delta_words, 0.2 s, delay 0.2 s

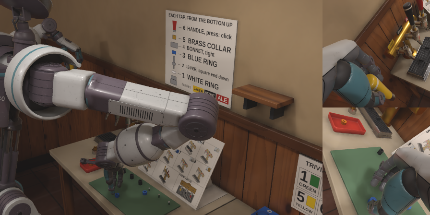R -200 892 1333, 1 100 1, 21 -1 98, 31, tips 21 33 153, 34 84 154, 9 84 154. L -505 539 2015, 0 100 1, -100 0 -5, 20, tips 22 -34 153, 33 -75 155, 9 -74 154. Camera 947, 0 37 93, 100 0 0

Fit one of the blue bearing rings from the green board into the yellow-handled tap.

R right 12 down 4 near 18 ccw 4 close 1t500500500 L right 0 tipaway 0 close 15t502476493i497516494m500508497
